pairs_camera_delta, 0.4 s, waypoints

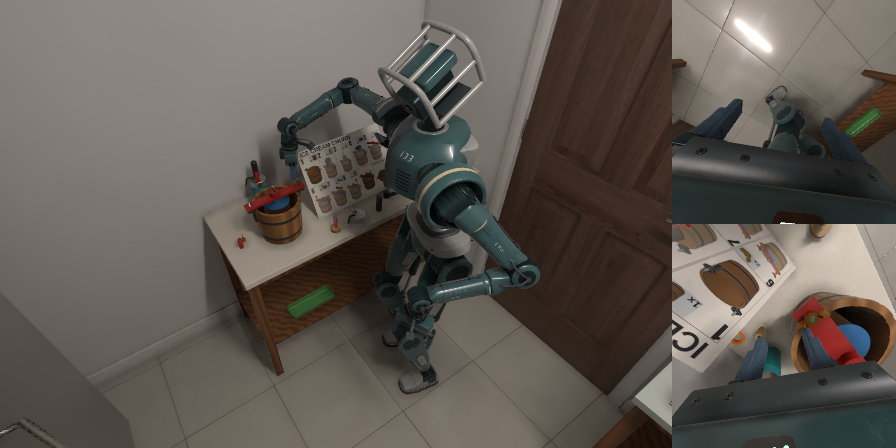R -172 -210 1657, 5 74 68, 5 67 -74, 49. L 248 370 1332, 2 72 69, -83 -37 41, 110. Base. Camera 1939, -6 -73 -68

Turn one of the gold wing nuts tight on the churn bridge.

R: position x=+39 y=+2 z=-2 rotation rx=+0.2 ry=+0.0 rz=+0.0 grip=-1 | L: position x=+0 y=+0 z=+0 | base forward=+0 left=+0 turn_left=+0.0
